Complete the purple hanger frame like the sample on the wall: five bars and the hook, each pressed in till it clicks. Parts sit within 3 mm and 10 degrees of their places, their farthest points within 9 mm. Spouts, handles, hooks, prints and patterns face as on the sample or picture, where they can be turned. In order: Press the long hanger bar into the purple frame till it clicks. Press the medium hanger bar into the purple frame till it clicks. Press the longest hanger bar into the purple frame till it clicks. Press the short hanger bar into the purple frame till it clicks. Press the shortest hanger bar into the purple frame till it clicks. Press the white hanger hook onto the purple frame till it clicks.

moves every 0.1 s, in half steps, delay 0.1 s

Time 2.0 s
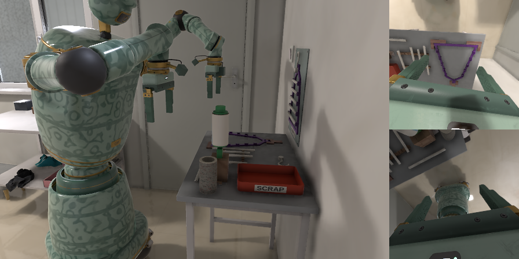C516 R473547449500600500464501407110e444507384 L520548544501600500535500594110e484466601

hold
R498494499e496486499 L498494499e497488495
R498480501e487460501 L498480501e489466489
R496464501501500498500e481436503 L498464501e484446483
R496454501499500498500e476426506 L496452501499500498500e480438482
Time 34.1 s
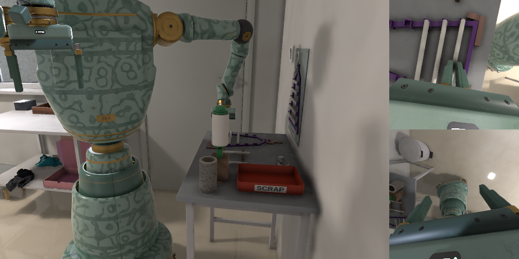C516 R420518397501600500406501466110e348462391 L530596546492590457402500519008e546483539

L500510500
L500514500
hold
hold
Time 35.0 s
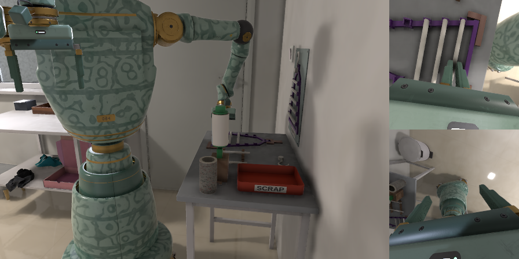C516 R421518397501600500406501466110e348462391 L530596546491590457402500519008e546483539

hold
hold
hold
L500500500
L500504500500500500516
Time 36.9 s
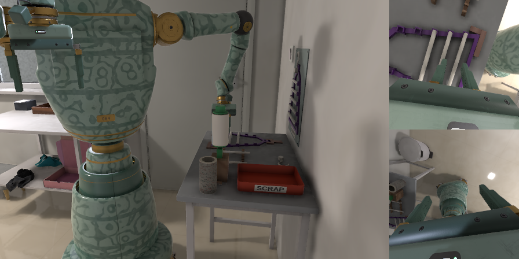C516 R420518397501600500406501466110e348462391 L532589538501592462400500498033e545468539

L510492440515442504500
L509494444515442506500
L508496446516440508500
L505500450516440510500
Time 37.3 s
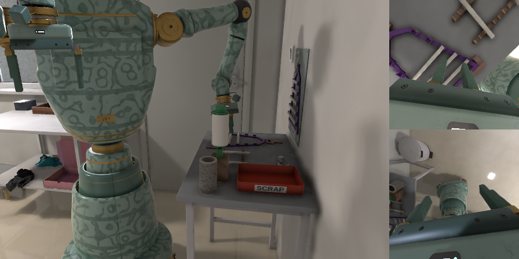C516 R420517397501600500406501466110e348462391 L534587525512596476410500455033e544463538

L505502450514440510500
L506502448513440512500
L505502443513438514500
L503502441511440513500
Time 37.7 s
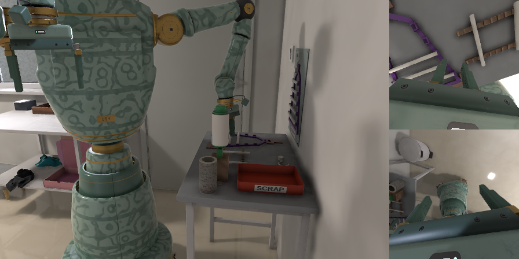C516 R420518397501600500406501466110e348462391 L535587513510599491439500421033e547464531

L504504439507444514500
L504508437505450514500
L503510451503464511500
L500510467502476507500
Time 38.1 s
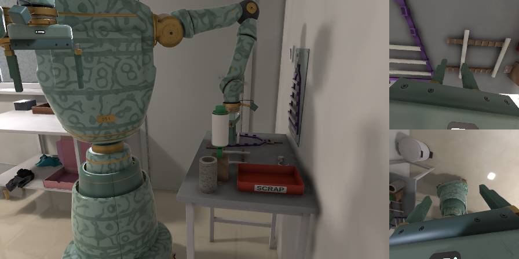C516 R420518397501600500406501466110e348462391 L536589500502600499474500403033e549469526

L500504484501488502500
L499500496
hold
hold
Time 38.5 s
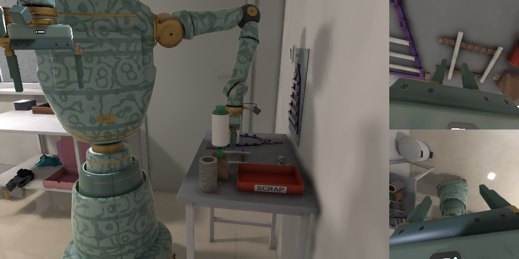C516 R420518397501600500406501466110e348462391 L536590497500600500482500402033e549470526

L502506501
L502516501
L501526502
L499534502498500499500
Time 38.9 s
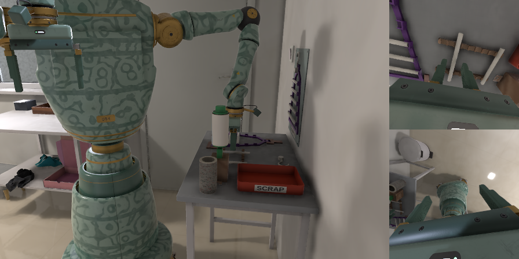C516 R420518397501600500406501466110e348462391 L536593497500600500482500402033e550474527

L502528501
L500518500
L500508500
hold
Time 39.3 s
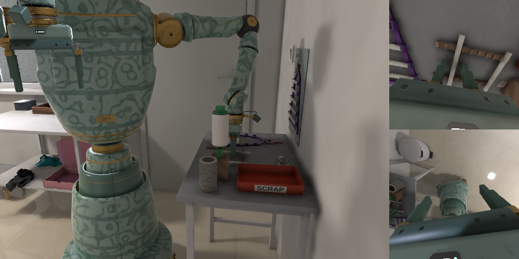C516 R420518397501600500406501466110e348462391 L537598497500600500481500402033e550479529

L499500502
L499500502500500500467
hold
hold
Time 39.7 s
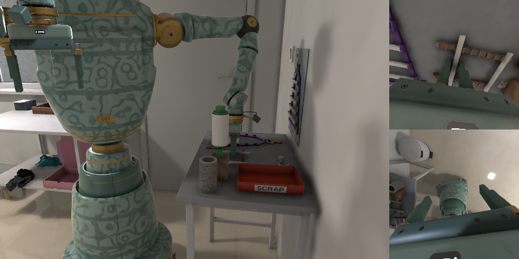C516 R420518397501600500406501466110e348462391 L537598497500600500481500402009e550479529

hold
L500496500
L500482500
L498466499
L498460501
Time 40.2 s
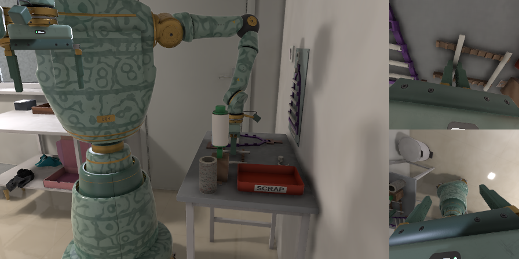C516 R420518397501600500406501466110e348462391 L537596497500600500481500402008e550475528

L499462502
L500476500
hold
hold
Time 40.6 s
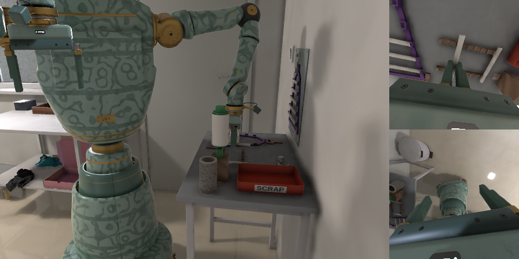C516 R420518397501600500406501466110e348462391 L536589497500600499482500402008e549469526

hold
L504496509500492500500
L509492521500484500500
L517492536500472500500
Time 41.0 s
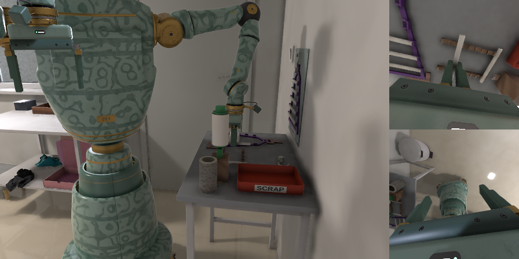C516 R420518397501600500406501466110e348462391 L537588499500600499487499401008e549467526

L523494547500460500500
L525496554502450501500
L525498554502446501500
L525498552501442498500
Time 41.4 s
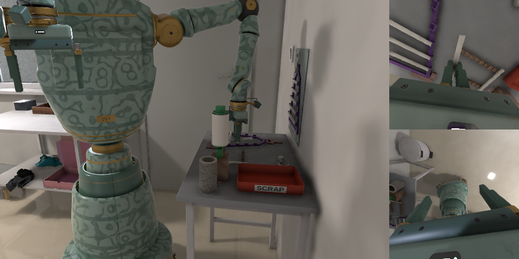C516 R420518397501600500406501466110e348462391 L543588510500600500522500403008e548463527

L523500552501442498500
L522500551502442501500
L522502549502442501500
L524502550500442500500
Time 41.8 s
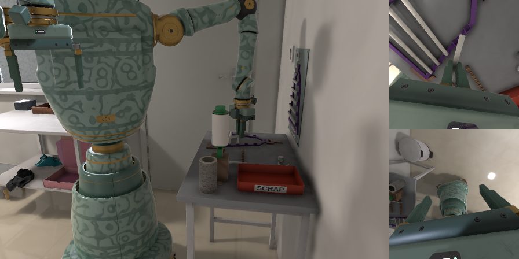C516 R420518397501600500406501466110e348462391 L548588521500600500562500422008e546461531

L523504547500442500500
L523508552500442500500
L523512552502444501500
L525516552502446501500
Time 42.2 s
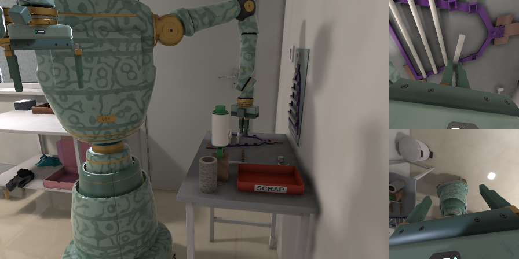C516 R420518397501600500406501466110e348462391 L553590532500600500590500456008e547463530

L523520547501454498500
L517518538501468498500
L512512524500480500500
L507506512
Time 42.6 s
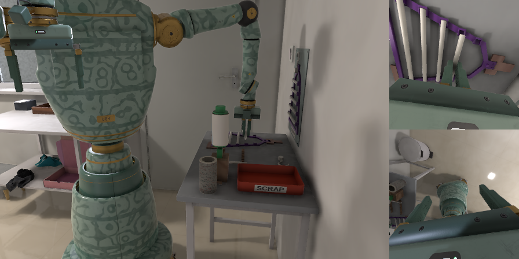C516 R420517398501600500406501466110e348462391 L557593540500600500598500481008e549468528

L501502502
hold
hold
hold
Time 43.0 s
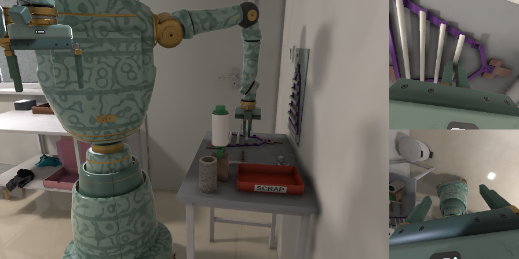C516 R420518397501600500406501466110e348462391 L558594540500600500598500482008e549468528

L498506499
L499510498
L501512498
L500512500
L500512500
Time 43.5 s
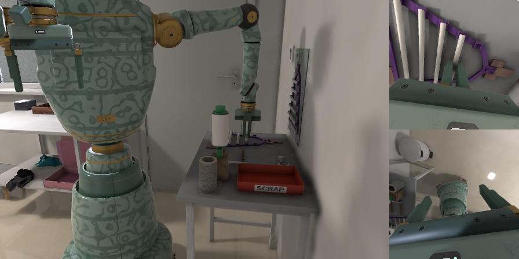C516 R420518397501600500406501466110e348462391 L557596540500600500598500481008e549471529

L500512500
L500510500
L500508500
L499510502
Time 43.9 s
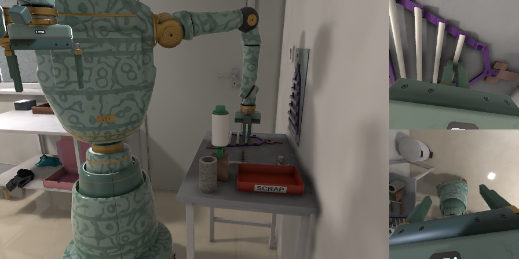C516 R420518397501600500406501466110e348462391 L557599540500600500598500481008e549473529

L499510502
L499512502
hold
hold
L499504502
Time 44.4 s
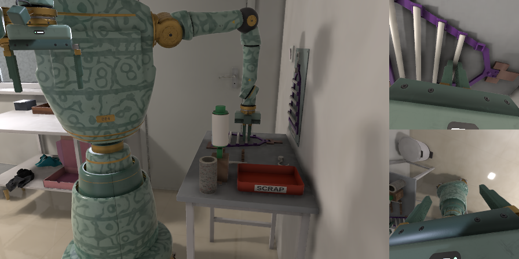C516 R420518397501600500406501466110e348462391 L558599540500600500598500481008e549473529

L499498502
L500496500
L498496499
hold
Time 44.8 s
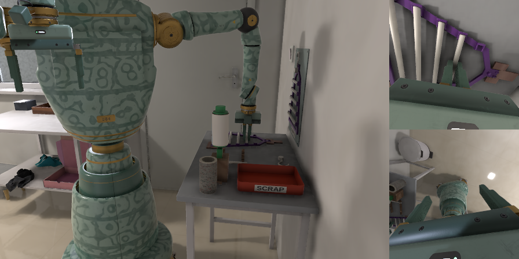C516 R420518397501600500406501466110e348462391 L558599540500600500598500481008e549472529

hold
L498500499
L498502499500500500516
hold
hold
